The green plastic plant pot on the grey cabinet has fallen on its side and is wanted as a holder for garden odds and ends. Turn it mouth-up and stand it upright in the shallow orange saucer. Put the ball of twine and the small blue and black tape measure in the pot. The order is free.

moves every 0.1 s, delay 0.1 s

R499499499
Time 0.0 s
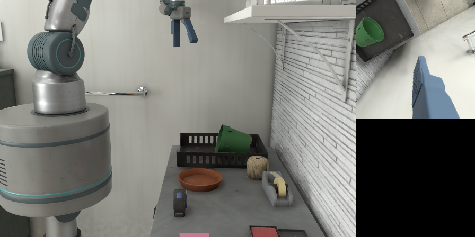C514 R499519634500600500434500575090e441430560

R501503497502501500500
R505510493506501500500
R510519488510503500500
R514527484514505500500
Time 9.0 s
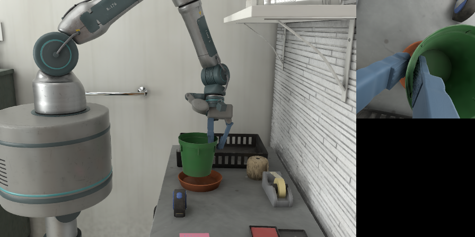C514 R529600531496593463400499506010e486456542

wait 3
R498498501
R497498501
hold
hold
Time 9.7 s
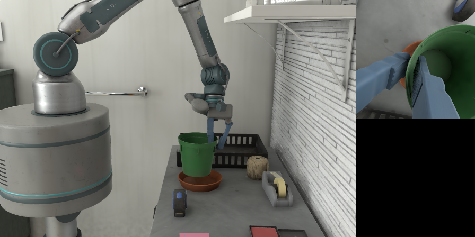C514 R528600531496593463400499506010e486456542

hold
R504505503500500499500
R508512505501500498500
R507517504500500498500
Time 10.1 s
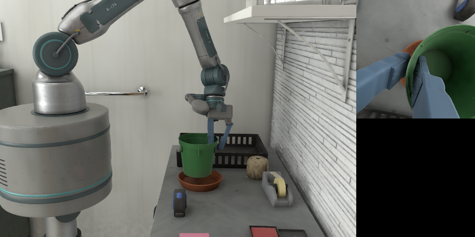C514 R529601532497593463400500506010e487456542

R503516502
R499512501
R498507500
R498503500
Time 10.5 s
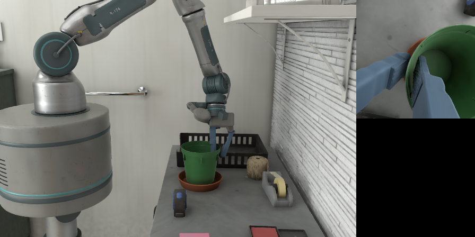C514 R531608533499593463400501506010e490463544

R498502500501500500518
R499500500
R499499500500500500500
R499498500
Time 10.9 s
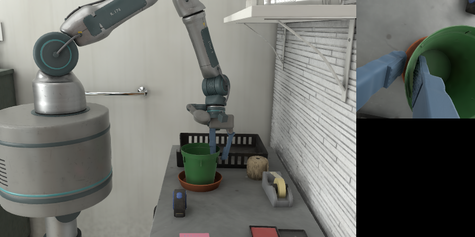C514 R531609533499593464400501506026e491463544

hold
hold
R495493502
R492485504
R493471506
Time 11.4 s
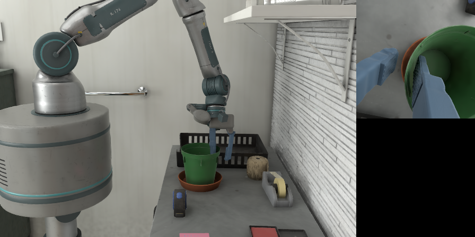C514 R531609533499593464400501506028e490462544

R496460506
R498450506499500500500
R494449503
R482461489495500499500
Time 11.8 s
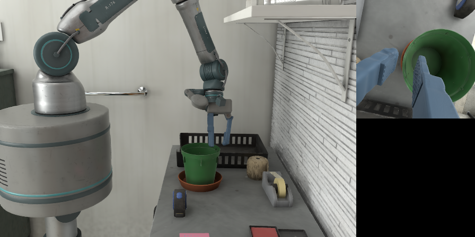C514 R529594535499593463400501506028e482452543

R470477472491500498500
R462493462489500498500
R460503460489499499513
R460513461489498501500
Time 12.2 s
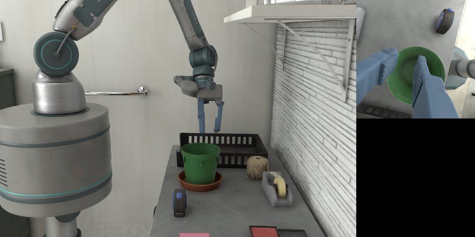C514 R520583527501589455400504506028e474442541

R461520463490498502526
R463526466491498503500
R465529468493499503508
R469533469495500503500
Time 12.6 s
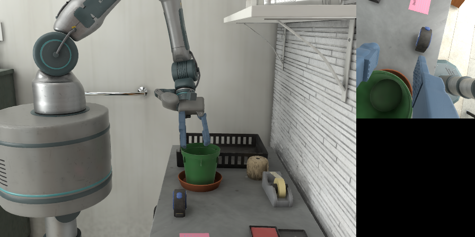C514 R504591512501582443400503502054e478446540

R475534471496501502500
R484529477498501501500
R492520484499502500500
R497509491
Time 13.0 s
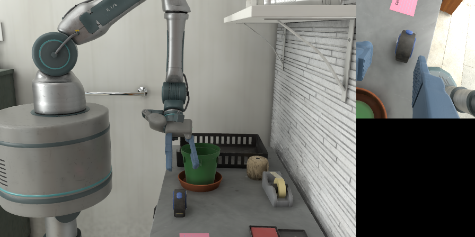C514 R494605500498579439400500503062e489458538

R498503497
hold
hold
R499507496
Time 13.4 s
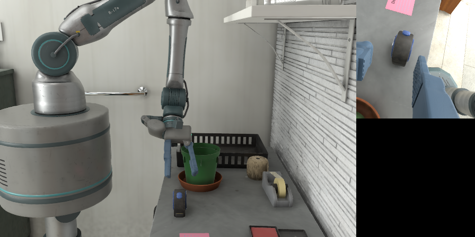C514 R494607498497579438400500504062e492461537

R498517491500499500500
R498524485
R498524482
R499520483
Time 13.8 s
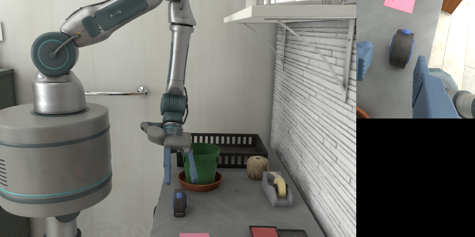C514 R494614495498579438400500503062e496467534

R501516486
R504511490
R505508493
R503504496
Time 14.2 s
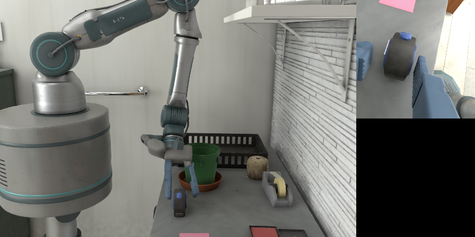C514 R495621488497579438400500503062e501475529

hold
hold
R499498500500500500462
hold
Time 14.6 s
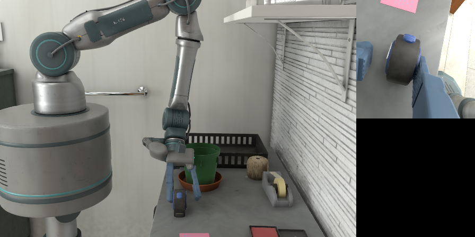C514 R496622487498579438400500503062e501476528

R499499500
hold
hold
hold
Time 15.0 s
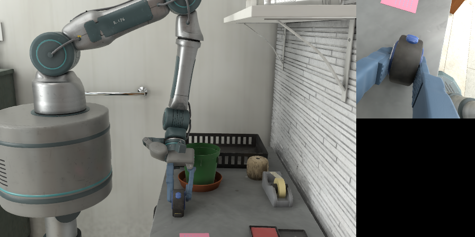C514 R496622487497579438400500503031e501476527

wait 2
R498490500500501500490
R498479501501503500500
R499463502502505499500
R499452505502506499500
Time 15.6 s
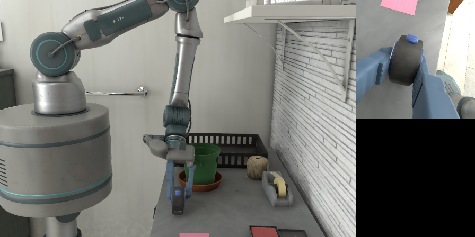C514 R496617488496579439400499506031e497468526

R502448513503505499500
R505451521505503499500
R510458531507501499500
R513464538508499498500
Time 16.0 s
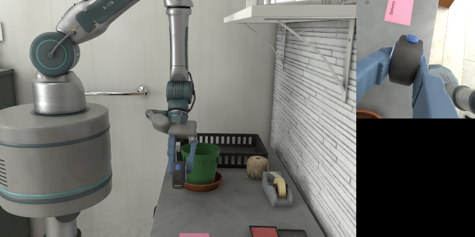C514 R498598494494583444401501512031e483448528

R516470545508497498500
R517474548509496498500
R517477549510496498500
R517478548511496497500
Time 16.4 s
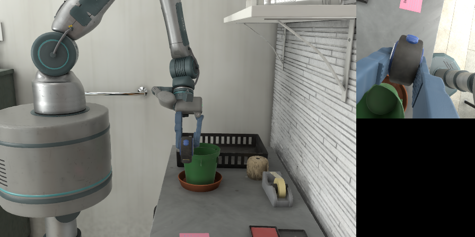C514 R504586512498589455400502508031e471438534

R517481547512496498500
R515486544512497499500
R511498534511499501500
R506507521508501503500
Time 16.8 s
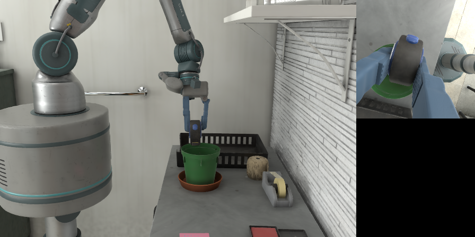C514 R510580528502594467400503504031e466435536

R502508509
R500503503
hold
hold
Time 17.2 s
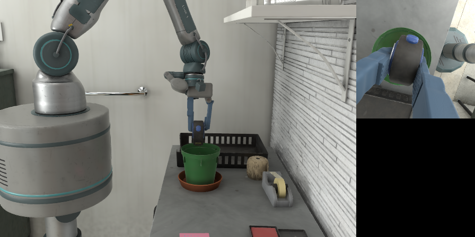C514 R512583534498597474400500505031e468437537

R500508500
R502518499
R502529499499499500500
R500533499
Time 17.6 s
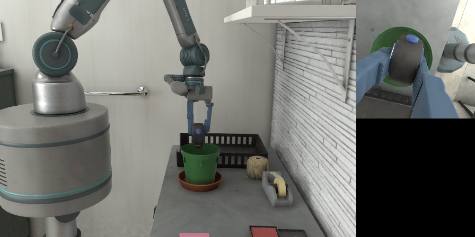C514 R513588534498596474400500505031e474441538

R498536500
R498535501
R499535501
R499533500501501499500
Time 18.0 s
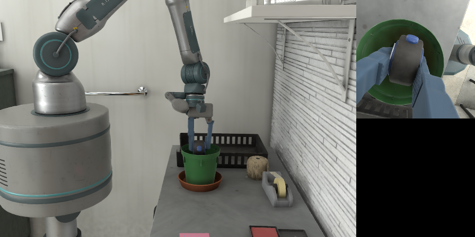C514 R513603534498596473400500504031e484453542

R499526500
R498518500
R498511500
R498507501
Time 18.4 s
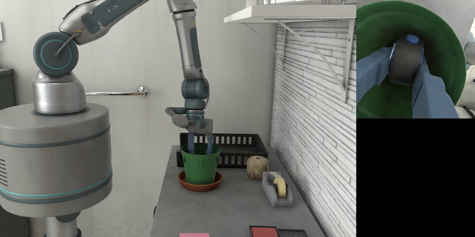C514 R513614533499597474400500505031e488459543

R499503500
R499501500500500500510
R499499500500500500509
hold
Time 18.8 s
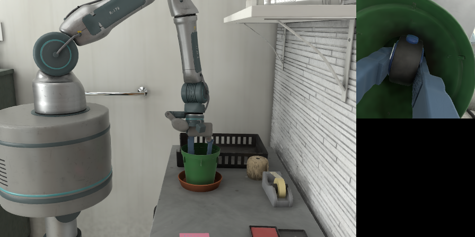C514 R513616534499597474400500505031e490461543

R498499500
hold
hold
hold
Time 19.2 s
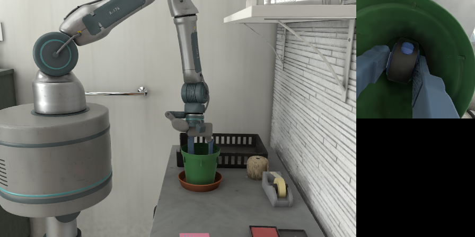C514 R513616534499597474400500505040e490461543

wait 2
R498491500
R497483500
R497470500
R497461500499499500500
